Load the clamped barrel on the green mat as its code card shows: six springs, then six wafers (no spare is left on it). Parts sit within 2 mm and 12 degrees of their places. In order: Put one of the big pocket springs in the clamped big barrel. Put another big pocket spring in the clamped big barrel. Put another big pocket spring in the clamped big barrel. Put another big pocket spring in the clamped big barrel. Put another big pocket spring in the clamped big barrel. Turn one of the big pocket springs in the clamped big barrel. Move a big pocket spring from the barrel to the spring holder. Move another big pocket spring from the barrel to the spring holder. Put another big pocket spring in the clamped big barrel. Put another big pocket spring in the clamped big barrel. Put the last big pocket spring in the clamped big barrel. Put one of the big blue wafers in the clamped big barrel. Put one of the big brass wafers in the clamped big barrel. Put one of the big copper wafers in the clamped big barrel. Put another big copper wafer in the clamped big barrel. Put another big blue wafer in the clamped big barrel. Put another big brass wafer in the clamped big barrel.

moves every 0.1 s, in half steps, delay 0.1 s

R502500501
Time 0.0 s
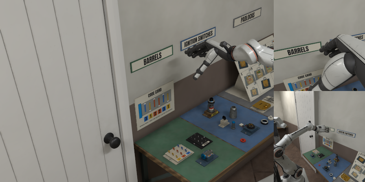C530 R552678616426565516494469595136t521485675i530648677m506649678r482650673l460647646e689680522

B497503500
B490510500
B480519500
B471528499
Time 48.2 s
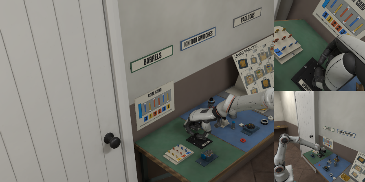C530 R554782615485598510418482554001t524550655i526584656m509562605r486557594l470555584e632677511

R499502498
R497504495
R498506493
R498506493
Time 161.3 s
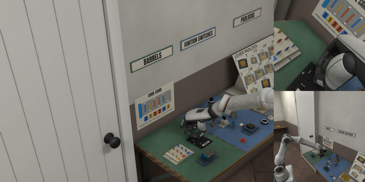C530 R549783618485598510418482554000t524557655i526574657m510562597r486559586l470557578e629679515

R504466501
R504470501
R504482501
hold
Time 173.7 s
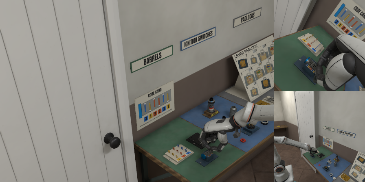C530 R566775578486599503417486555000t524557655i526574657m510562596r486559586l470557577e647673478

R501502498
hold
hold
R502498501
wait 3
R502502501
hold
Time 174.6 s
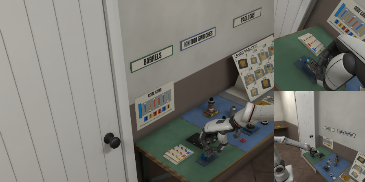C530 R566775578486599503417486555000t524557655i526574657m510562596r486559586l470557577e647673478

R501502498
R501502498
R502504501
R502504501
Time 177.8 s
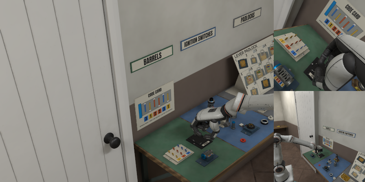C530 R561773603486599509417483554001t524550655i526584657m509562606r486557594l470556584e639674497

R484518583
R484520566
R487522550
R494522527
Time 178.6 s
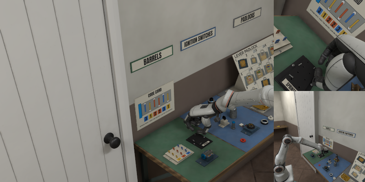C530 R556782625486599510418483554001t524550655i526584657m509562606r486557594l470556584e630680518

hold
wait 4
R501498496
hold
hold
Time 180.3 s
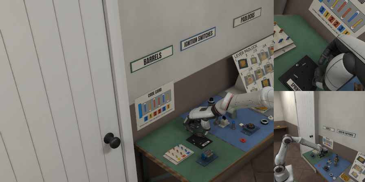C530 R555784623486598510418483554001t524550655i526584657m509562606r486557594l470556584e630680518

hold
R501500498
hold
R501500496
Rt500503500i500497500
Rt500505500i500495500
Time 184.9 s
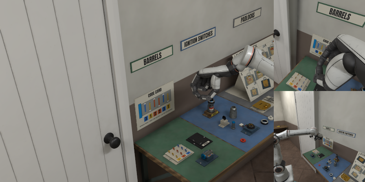C530 R556709592460589479427483566000t525557655i527575657m509563596r486558586l470558577e642673491

R506406454480502513500
R506404454481502513500
R504404453481502513500
R503406455480502511500
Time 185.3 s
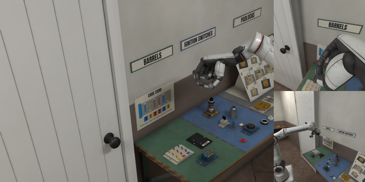C530 R556686580450580467430486570000t525557655i527575657m509563596r486558586l470558577e643673487

R503406455480502513500
R504406453481502513500
R504406453481502513500
R503406455481502513500
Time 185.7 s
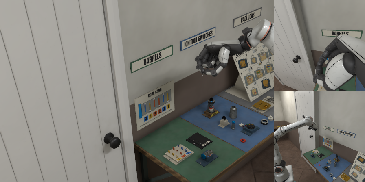C530 R556667571443572459433489573000t525557655i527575657m509563596r486558586l470558577e643673486

R503408455481502513500
R504408453481502513500
R504408453481504513500
R504408453481504513500
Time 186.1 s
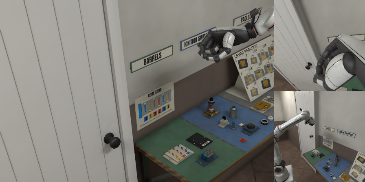C530 R556644559435558451436493577000t525557655i527575657m509563596r486558586l470558577e643673486

R502408452481502513500
R502406452481502513500
R503408455481502515500
R503408455481502515500
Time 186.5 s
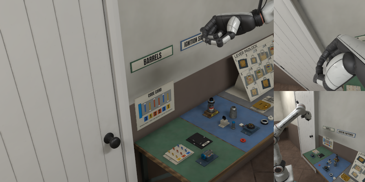C530 R556625549430547446438497578000t525557655i527575657m509563596r486558586l470558577e643673488

R504418459482502511500
R502432465486502511500
R502448473489502509500
R501466484491502508500
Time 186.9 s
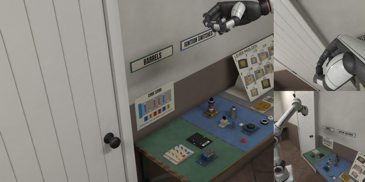C530 R556608540426535443440501580000t525557655i527575657m509563596r486558586l470558577e642673492

R502482494
hold
hold
hold
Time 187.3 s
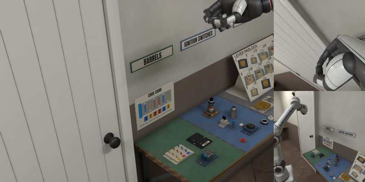C530 R556605539424531442440502580000t525557655i527575657m509563596r486558586l470558577e642673493

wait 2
R502500501
hold
R502500501
hold
R502500501
hold
R502500501503500503500
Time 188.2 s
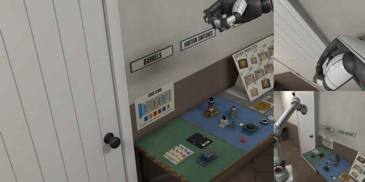C530 R556605539424531442440502580000t525557655i527575657m509563596r486558586l470558577e642673492

R504498501507498506500
R508498502512496510500
R509500505516496515500
R509498505519494520500
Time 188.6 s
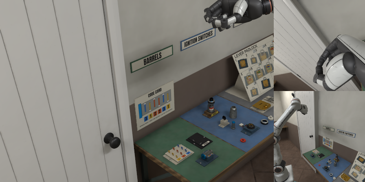C530 R557605540424530443438491578000t525557655i527575657m509563596r486558586l470558577e643673487

R511498505522492523500
R512500508524492524500
R513498506526492525500
R511498505524492526500
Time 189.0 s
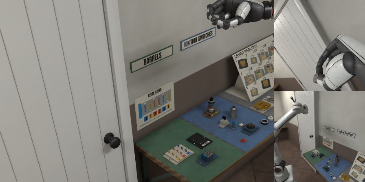C530 R559604541422528444437469571000t525557655i527575657m509563596r486558586l470558577e644673483

R511500505524492526500
R511500505524492526500
R511498505524492524500
R510498507524492524500
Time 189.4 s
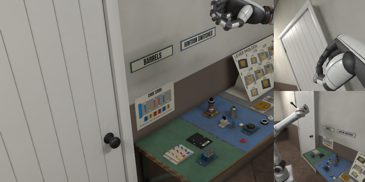C530 R561604542421524444441444559000t525557655i527575657m509563596r486558586l470558577e644673480

R510498507524490524500
R510500507525490526500
R510500507524490526500
R511498505524492524500
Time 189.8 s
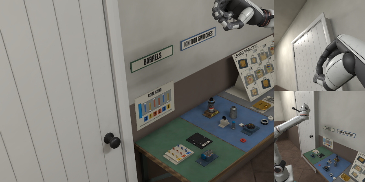C530 R563604543420521443451424542000t525557655i527575657m509563596r486558586l470558577e644673483

R510498507524492524500
R509498505522490523500
R507500504521492521500
R507498504516494515500
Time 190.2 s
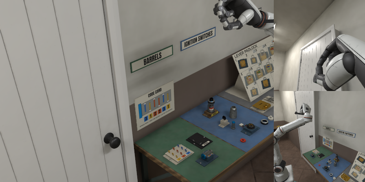C530 R565603545420517442463410524000t525557655i527575657m509563596r486558586l470558577e643673488

R506498502511494512500
hold
R502500501501498502500
hold
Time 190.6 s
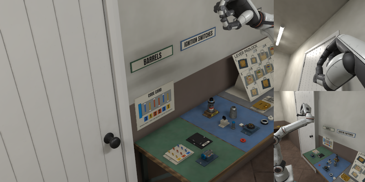C530 R566603545421516441469406516000t525557655i527575657m509563596r486558586l470558577e642673492

hold
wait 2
R502514501501502496500
R501532504501504490500
R502552509502508486500
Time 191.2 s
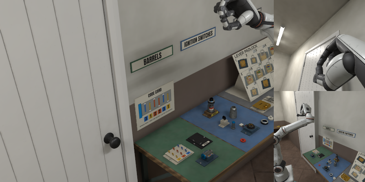C530 R566604545421517441469406515000t525557655i527575657m509563596r486558586l470558577e642673492

R501568511503510482500
R500582513505510476500
R500592515506512473500
R499596516506512473500
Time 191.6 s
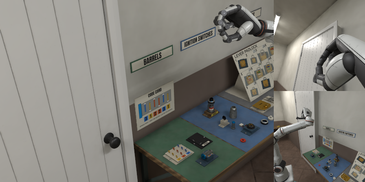C530 R566620548419528448458411517000t525557655i527575657m509563596r486558586l470558577e643673486

R497596516507512471500
R497594516507512471500
R500596515507512471500
R499596516507512471500
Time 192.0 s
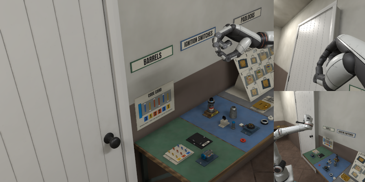C530 R565642552422545457443420520000t525557655i527575657m509563596r486558586l470558577e644673480

R497596516507512471500
R495594515506512473500
R497596516506514473500
R497596516507514471500
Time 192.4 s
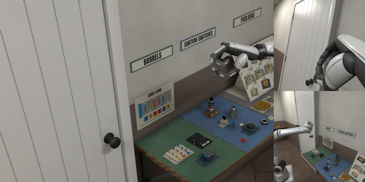C530 R565664557429561466430432524000t525557655i527575657m509563596r486558586l470558577e645674476

R495596515504512472500
R495596515504512472500
R497598516506514473500
R497596516508514473500
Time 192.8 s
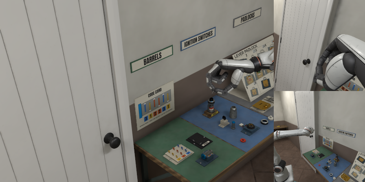C530 R564687561440576474420447530000t525557655i527575657m509563596r486558586l470558577e646674472

R495596517506514473500
R495596517506514473500
R495598517506514473500
R495596515506514473500
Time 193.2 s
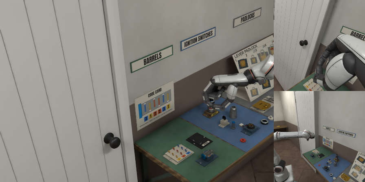C530 R564710565455587482415463537000t525557655i527575657m509563596r486558586l470558577e648675469

R493598515506514473500
R493598517507514475500
R493598517507514475500
R495598515507514477500
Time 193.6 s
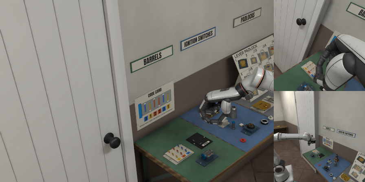C530 R563735570474596489413481546000t525557655i527575657m509563596r486558586l470558577e650674471

R495600515506512479500
R494598513506510481500
R495596511505510483500
R498586506505508489500
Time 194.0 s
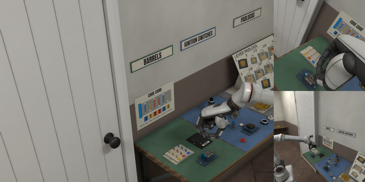C530 R562757573489599493415494552000t525557655i527575657m509563596r486558586l470558577e648674477

R499572502504504495500
R500550500
R500536500
R502522501
